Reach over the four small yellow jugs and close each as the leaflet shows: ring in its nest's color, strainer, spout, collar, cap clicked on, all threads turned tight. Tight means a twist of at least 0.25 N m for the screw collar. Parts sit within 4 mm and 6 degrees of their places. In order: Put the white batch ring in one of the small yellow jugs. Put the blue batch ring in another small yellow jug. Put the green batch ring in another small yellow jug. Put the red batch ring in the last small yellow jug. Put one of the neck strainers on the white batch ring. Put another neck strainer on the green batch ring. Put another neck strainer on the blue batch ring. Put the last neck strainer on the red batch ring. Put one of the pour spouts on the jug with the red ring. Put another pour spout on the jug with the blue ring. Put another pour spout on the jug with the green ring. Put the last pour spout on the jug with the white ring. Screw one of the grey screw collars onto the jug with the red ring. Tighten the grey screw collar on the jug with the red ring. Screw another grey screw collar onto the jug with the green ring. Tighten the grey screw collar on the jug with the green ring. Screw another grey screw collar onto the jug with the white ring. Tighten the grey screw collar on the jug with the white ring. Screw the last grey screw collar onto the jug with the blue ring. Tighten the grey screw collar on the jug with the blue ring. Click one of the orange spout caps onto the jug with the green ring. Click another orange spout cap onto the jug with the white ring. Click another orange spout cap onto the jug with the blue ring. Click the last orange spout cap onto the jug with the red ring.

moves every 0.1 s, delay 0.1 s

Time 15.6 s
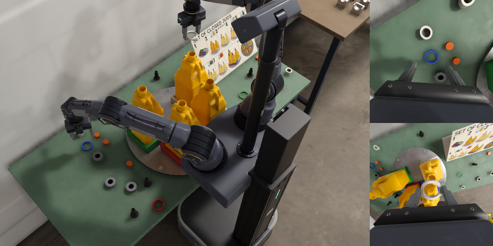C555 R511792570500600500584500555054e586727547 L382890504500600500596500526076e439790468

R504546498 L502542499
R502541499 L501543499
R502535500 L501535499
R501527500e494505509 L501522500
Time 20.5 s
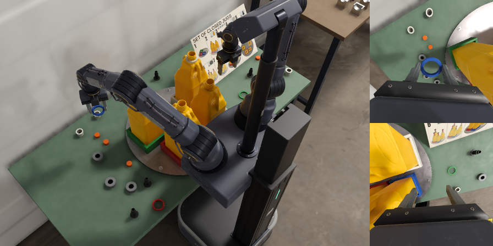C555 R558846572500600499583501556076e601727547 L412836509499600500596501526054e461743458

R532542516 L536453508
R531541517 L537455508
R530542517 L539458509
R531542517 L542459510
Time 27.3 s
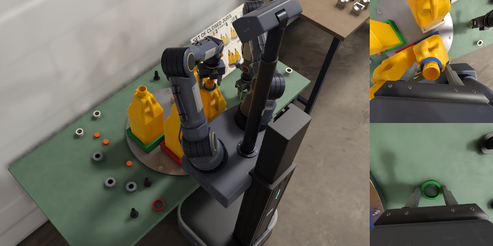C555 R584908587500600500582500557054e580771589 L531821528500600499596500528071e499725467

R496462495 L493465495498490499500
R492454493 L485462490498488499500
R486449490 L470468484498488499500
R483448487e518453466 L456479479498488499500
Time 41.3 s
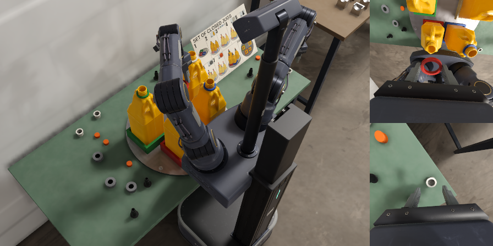C555 R650888628500600500598500522056e630772579 L502789498517597483570501572054e495723430

R499498498
hold
hold
hold
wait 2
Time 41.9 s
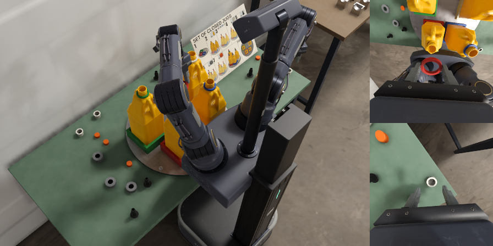C555 R650888628500600500598500522056e630771579 L501789498517597483570501572054e495723430

R500514499 L500517498
R501527498 L500535498
R501531498 L500545499
R501523499 L500542499501500500500
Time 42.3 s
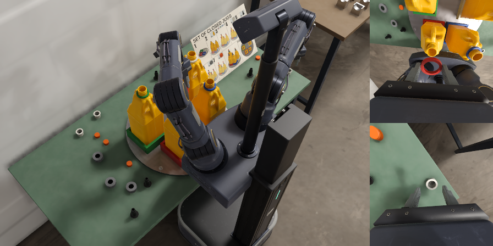C555 R650897628500600499598500522056e631778581 L502801498517597482570501572054e494723433

R500518499501500500500 L499534498
R500515499 L499527497
R500509499 L500521498
L500519499
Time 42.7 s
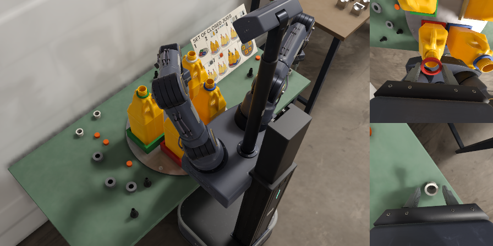C555 R650904628500600500598500522056e631783582 L501814498517597483570500572054e493723437

L500518499
L500518498
L500515498
L500511498
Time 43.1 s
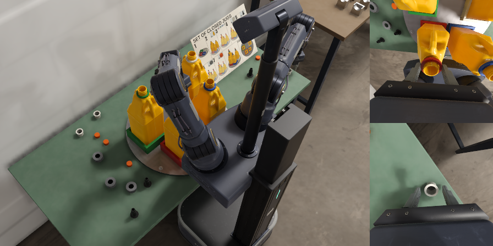C555 R650904628500600500598500522056e631783582 L501820498517597483569500572054e492723440

L500506499
hold
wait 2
R500499499500500500460 L500500498500500500517
R500499499500500500460
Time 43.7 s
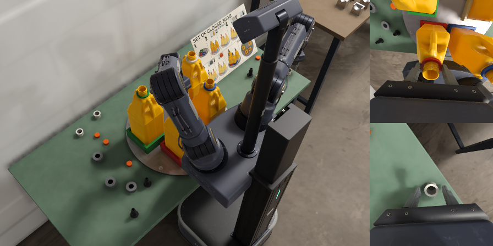C555 R650903628500600500598500522056e631783582 L501822498517597483570500572054e492723441

R500499499500500500460
hold
R500499499500500500460 L500499499
R500499499500500500464
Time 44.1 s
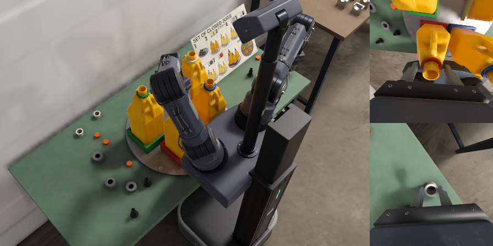C555 R650903628500600500598500522036e631783582 L501822498517597483569500572071e492723441

hold
hold
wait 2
R498488498 L500488498501500500500
R495476497 L498476499502500501500
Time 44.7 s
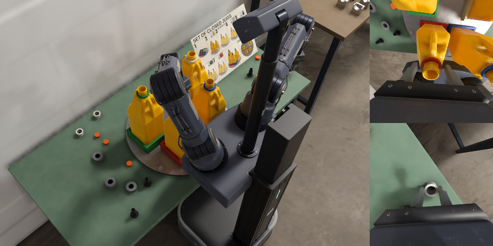C555 R650902627500600500598500522036e631782582 L501821498517597483569500572071e492723440

R483468495 L489468500503500503500
R469468491 L477467501503500503500
R459468488 L462473500503500503500
R455467486 L450481498503500503500
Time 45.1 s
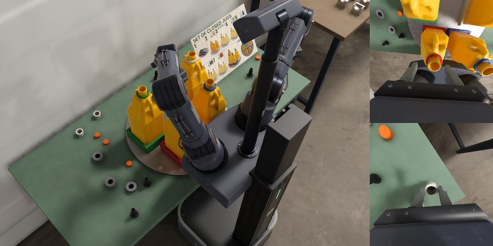C555 R639890625500600500598500522036e625768580 L493808498513598487570500572071e494723433

R454467486 L444487494503500503500
R453467486 L443489490503500503500
R455469485 L445491486502500503500
R453468484 L444492482503500503500
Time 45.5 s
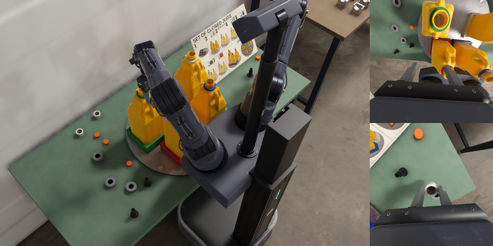C555 R620877619500600500598500522036e614753575 L470803495510599491569500572071e493723430

R453469484 L445493479503500503500
R454470484 L447494477503500504500
R454470484 L448495476502500504500
R454470483 L449495475503500504500
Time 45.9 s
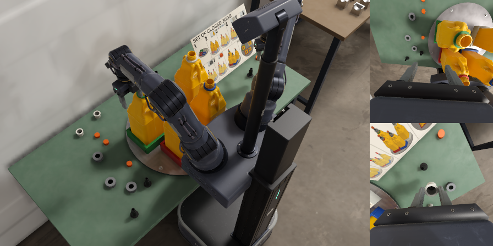C555 R601864612500600500598500522036e605742567 L448801486506600495570500572071e492724429

R453469483 L452496475503500503500
R455470483 L458497478503500503500
R454469483 L466500482502500503500
R455470482 L477503488502500503500
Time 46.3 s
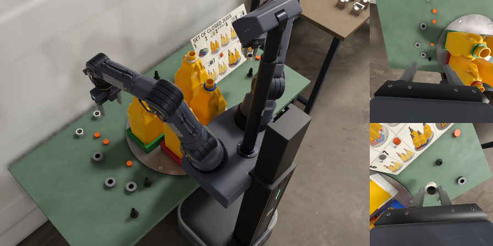C555 R582852606500600500598500522036e600733558 L430800477502600499570499572071e489725430

R455470482 L488503493
R456469481
R456468481
R457468481
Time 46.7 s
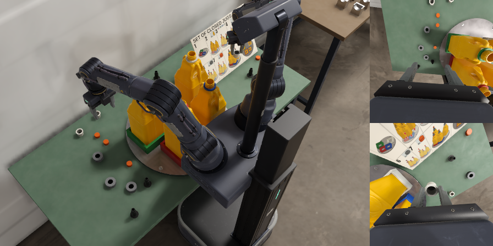C555 R563839598500600500598500522036e598729550 L427801475500600500570500572071e489725431

R457468481
R458467481
R459466481
R460466480
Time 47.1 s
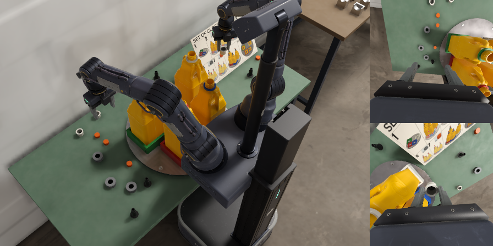C555 R546825590500600500598500522036e597726546 L427801476500600500570500572071e489725431

R460464479
R462463479
R463462479
R464462479e491500502
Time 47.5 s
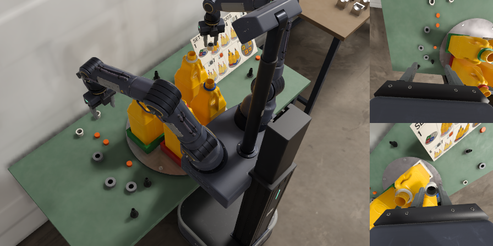C555 R530810581500600500598500522036e594726544 L427801476500600500570500572071e489725431

R465460479
R468461480
R472465482
R479472485
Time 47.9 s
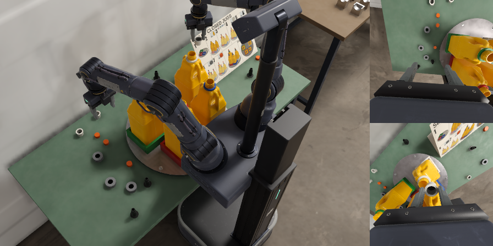C555 R515793572500600500598500522036e588726545 L427801475500600500570500572071e489725431

R487483490
R493492494
hold
hold
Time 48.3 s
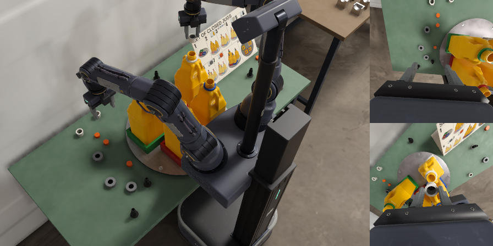C555 R512790570500600500598500522036e586726545 L427801475500600500570500572071e489725431

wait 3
R502500500 L502499501
L503499501
R502500500
hold
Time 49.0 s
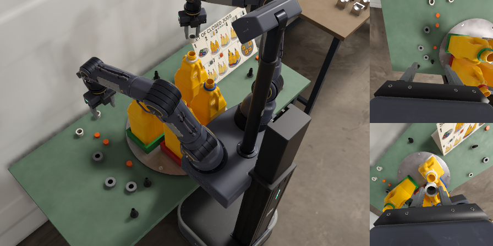C555 R512790570500600500598500522036e586726545 L427801476500600500570500572071e489725431

hold
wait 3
R501516500
R501532500
R501538500
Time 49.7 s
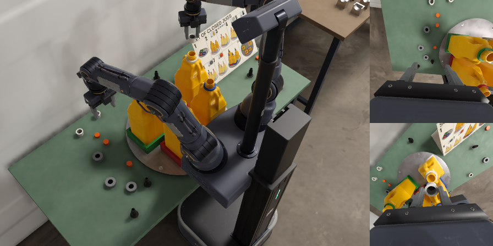C555 R512794570500600500598500522036e585726545 L427801476500600500570500572071e489725431

R501533500
R501524499
R501517499
R501511499
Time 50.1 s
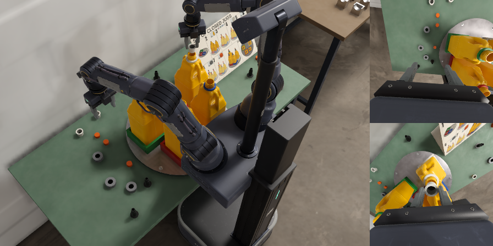C555 R512807570500600500598500522036e583727547 L427801476500600500570500572071e489725431

R501509500
hold
R501501500
hold
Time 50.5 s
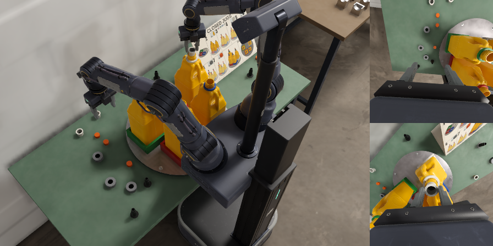C555 R512810571500600500598500522036e583727547 L427801476500600500570500572071e489725431

hold
R501505499
R501511499
R501512500
R501508500500500500517
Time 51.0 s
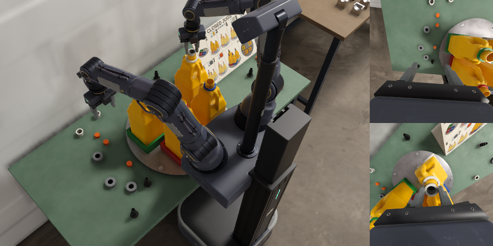C555 R512814571500600500598500522036e582728548 L427801476500600500570500572071e489725431

R502504499
hold
hold
hold
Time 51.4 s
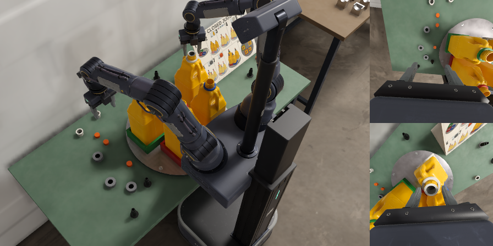C555 R512815570500600500598500522053e582728548 L427801476500600500570500572071e489725431

hold
R504490502
R509480506
R521476514
R533479522
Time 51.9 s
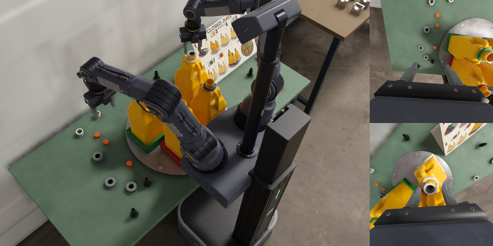C555 R514810572500600500598500522053e586727547 L427801476500600500570500572071e489725431

R540483527
R541486528 L501499500
R542489528
R542490528
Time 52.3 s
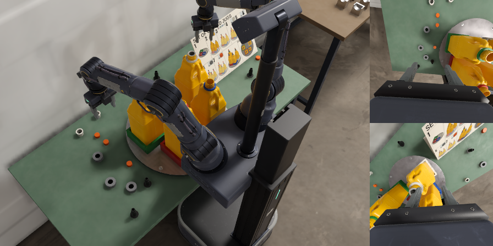C555 R530803584500600500598500522053e596725544 L427801476500600500570500572071e489725431

R541492528
R542493529
R540494527
R538496525
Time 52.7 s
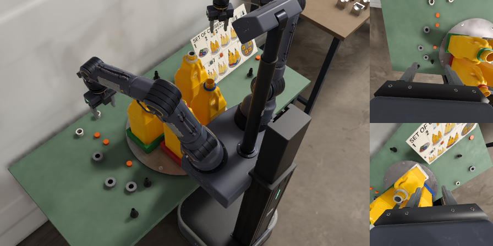C555 R546800596500600500598500522053e601725542 L427801476500600500570500572071e489725431

R531500520
R521503514
R511503507
hold
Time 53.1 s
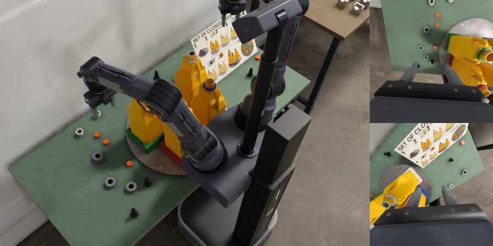C555 R557800604500600500598500522053e603725542 L427801476500600500570500572071e489725431

hold
R501499499
B500501499
B498506491
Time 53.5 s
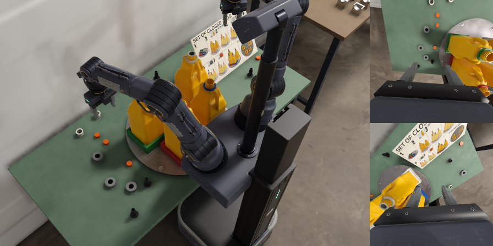C555 R558801604500600500598500522053e603725542 L427801476500600500570500572071e489725431

B494517475
B490529458
B486540443
B485545436
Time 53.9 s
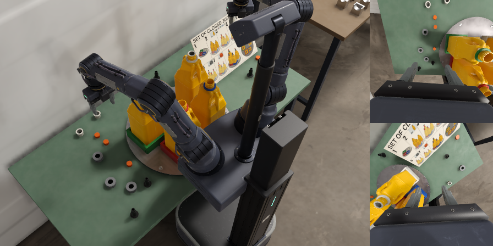C555 R570801591500600500600500509053e606725527 L423801482500600500578500562071e481725429

B485549431
B486546434
B487540442
B490529457
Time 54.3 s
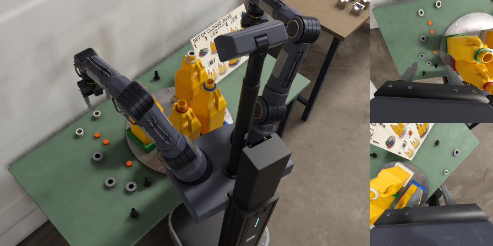C555 R581800574500600500600500493053e606725502 L419801489501600500587500549071e465725429

B494518474
hold
hold
hold
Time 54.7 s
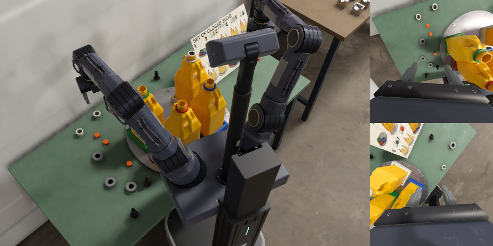C555 R584801569500600500599500488053e606725496 L418801492500600500589500545071e461725429

hold
hold
R500511499500500500503 L499507507501499500485
R501524499 L498516518501498501500
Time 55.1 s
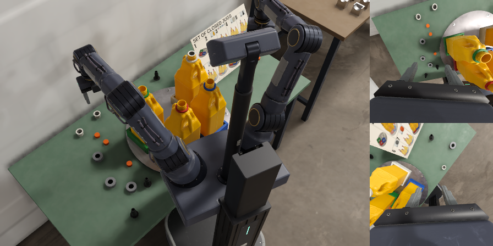C555 R584804569500600500599500488053e606725496 L418803494500600501589499546071e461725430

R501539500 L496526528501497501500
R501545500 L495531533501497501500
R501552499 L494537537502497501500
R502553498 L494539539502497501500
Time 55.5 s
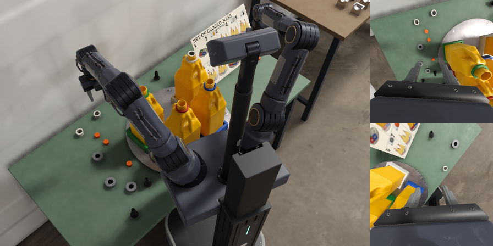C555 R584820570500600499599500488056e604727502 L416814506499600501587500549056e456728443

R503555497 L493542538502496501500
R506553497 L492544536502497501500
R510552496 L489545533503497501500
R515552495 L487547531503497501500
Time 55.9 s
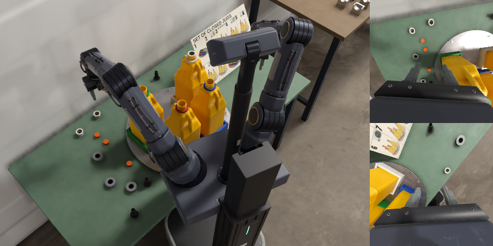C555 R586843569500600499599500488056e602732513 L412833521498600503585500553056e450737460

R520550494 L485547529502496502500
R524549494 L483548528502496502500
R527547493 L481547527502497501500
R529547492 L478548526502497501500
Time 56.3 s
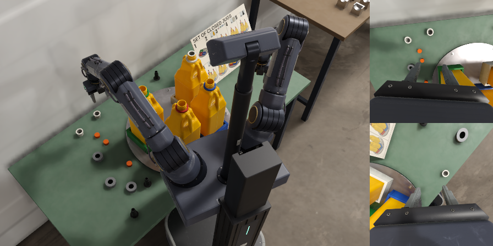C555 R595864567500600499599500488056e603740524 L405852533496600505582500557056e444752475

R531545492 L478548526502497501500
R531543493 L478548526502497502500
R528538494 L477548525502496502500
R521531495 L478546523503496502500
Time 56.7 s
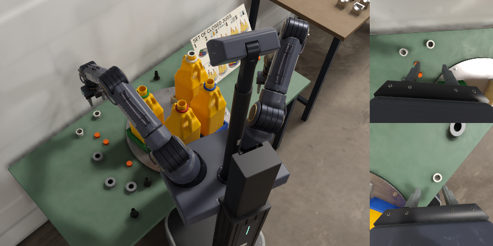C555 R608882564500600499599500488056e610751533 L396873544495600507579500561056e438773486

R512520497 L482540518503497501500
R506512498 L486534513502497501500
R502504499 L492523507
L496513502501499501500
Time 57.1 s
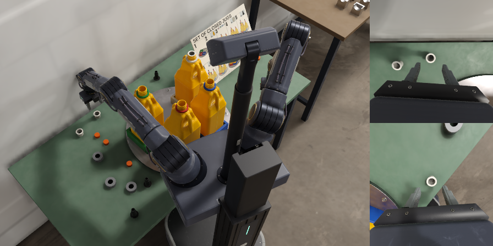C555 R611888564500600500599500488056e612756536 L390887550494599508577500564056e436790491

hold
L499500499
hold
hold
hold
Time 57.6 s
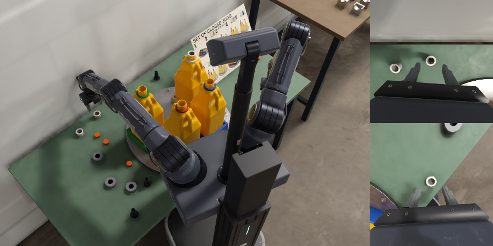C555 R611888564500600500599500488056e612756536 L390888550493599509577500564056e436791491

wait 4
L500514499
L500527499
R499499499 L501531498
L500523499501500501500
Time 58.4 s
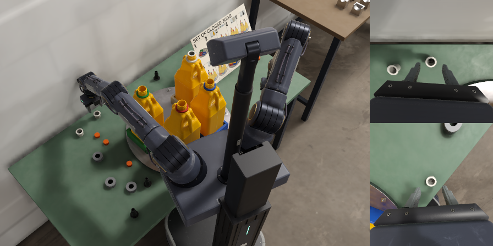C555 R611888564500600500599500488056e612756536 L390897550493599509577500564056e436799491

L500518499
L500515499
L500509499
hold
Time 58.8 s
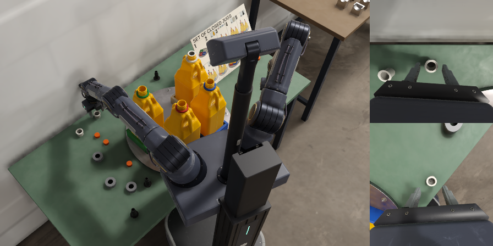C555 R611888564500600500599500488056e612756536 L390903550492599509577500564056e436804492

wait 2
L501499499
L501499499500500500460
L500499499500500500460
L500499499500500500460
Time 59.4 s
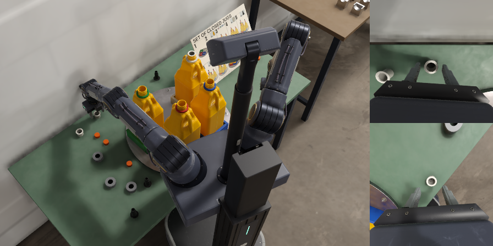C555 R611888564500600500599500488056e612756536 L390903550492599509577500564051e436804492

L500500499500500500460
L501499499500500500463
hold
hold
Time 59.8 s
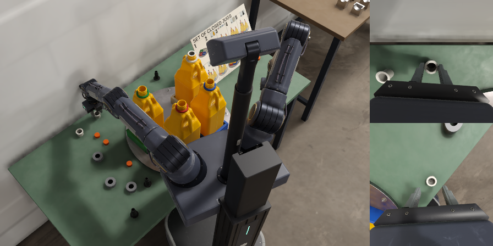C555 R611888564500600500599500488056e612756536 L390903550492599509577500564036e436804492

hold
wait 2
L500488499
L501475497
L503461493
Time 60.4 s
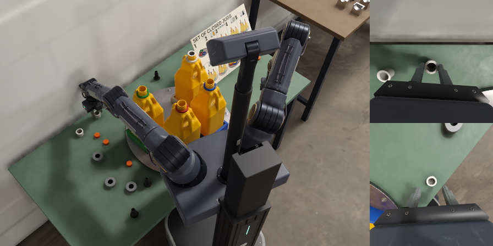C555 R611888564500600500599500488056e612756536 L390899550492599510577500564036e436799491

L506455487
L509450482
L512448478
L515448477
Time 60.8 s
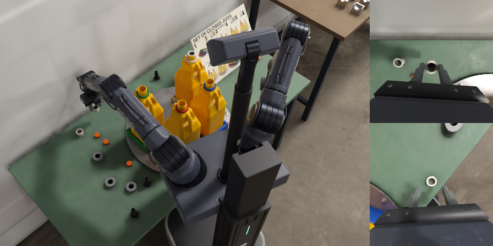C555 R611888564500600500599500488056e612756536 L393879544492599510577500564036e437776486

L516449476
L517449475
L518449475
L520451476
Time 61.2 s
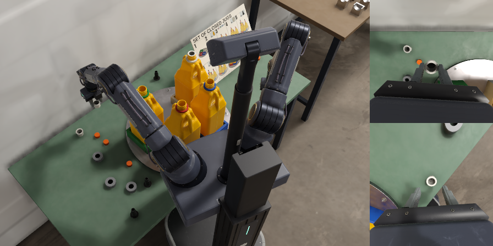C555 R611888564500600500599500488056e612756536 L400859534492599510577500564036e442755476

L522451476
L524452477
L525451477
L527454479
